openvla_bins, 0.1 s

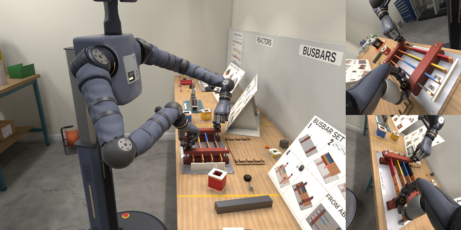R 62 136 1107, 1 94 35, 68 -26 69, 20, tips 13 28 124, 25 63 126, 6 63 125, -10 41 57, -22 41 51. L 237 56 1313, 1 94 35, 39 -33 86, 22, tips 15 -29 124, 24 -66 125, 6 -65 126, -10 -42 56, -22 -41 51. Base. Camera 1464, -1 -93 -36

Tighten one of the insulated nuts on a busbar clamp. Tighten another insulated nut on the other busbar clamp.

129 128 128 128 166 142 13 128 128 128 128 128 128 128 128 128 128 128 128 128 128 128 128 128 128 129 165 142 18 128 130 129 128 127 128 128 128 128 128 128 128 128 128 128 128 128 128
